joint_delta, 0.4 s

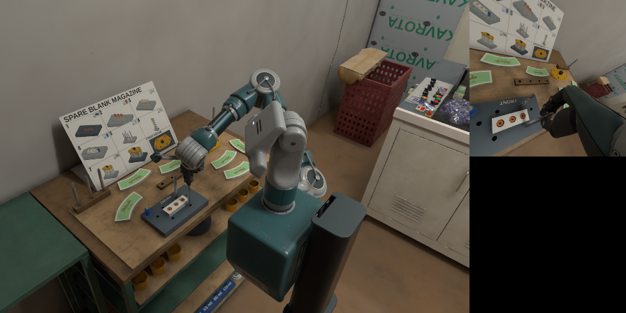R joints 122 29 -110 127 86 -99 138, 428 -75 150, 0 -1 -100, 70 -72 0, 1, tips 14 37 124, 24 52 125, 6 54 125, -10 42 57, -22 41 52. Torso joints 634. Base. Camera -206 537 936, 47 -64 -61, -78 -62 5

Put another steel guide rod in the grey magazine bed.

R495514491506485504494499t501506498i499497499m500498498r500500501l500500500 B500500500
